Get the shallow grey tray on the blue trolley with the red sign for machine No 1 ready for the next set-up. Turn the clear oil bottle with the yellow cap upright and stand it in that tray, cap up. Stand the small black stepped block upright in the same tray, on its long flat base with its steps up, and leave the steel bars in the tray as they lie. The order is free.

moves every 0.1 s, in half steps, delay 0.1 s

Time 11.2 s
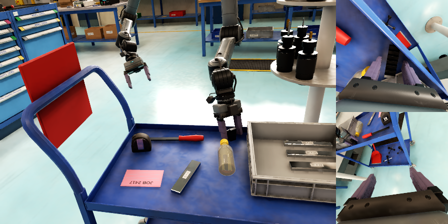C528 R455616550524568430405530497094e435553673 L548640451512595471592500539056e568568551

L500500500
L500500500500500500460
L500500500500500500490
L500500500500500500490
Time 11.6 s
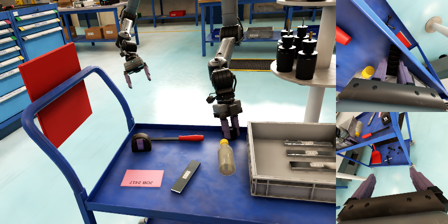C528 R455616550524568430405530497094e435553673 L548640451512595471592500539029e568568550

L500490500500500500490
L499474498499500498500
L500454497
L500436497
L499428498
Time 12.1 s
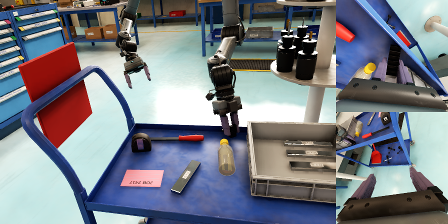C528 R455616551524568430405530497094e435553673 L548635451513595471592500539029e570568551

L499428498
L499440498
L499454498
L500472500
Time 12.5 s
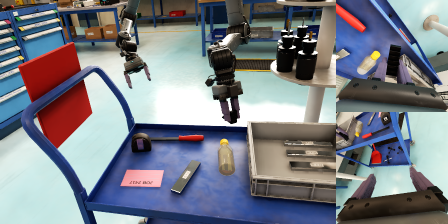C528 R455616551524568430405530497094e435553673 L548620451513595471592500539029e576567549

hold
L500498500
hold
hold
hold
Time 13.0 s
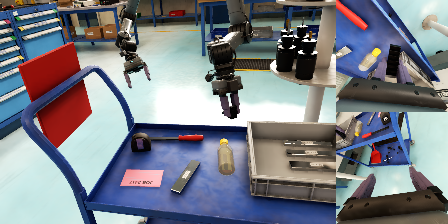C528 R455616551524568430405530497094e435553673 L548617451513595471592500539029e578567548

hold
L500498497
hold
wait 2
L511490488500502500500
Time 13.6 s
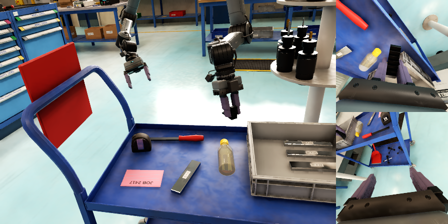C528 R455616550524568430405530497094e435553673 L548617451513595471592500539029e578567548

L523480469500508500500
L536476447503522500500
L545480432503534500500
L550490425501542502500
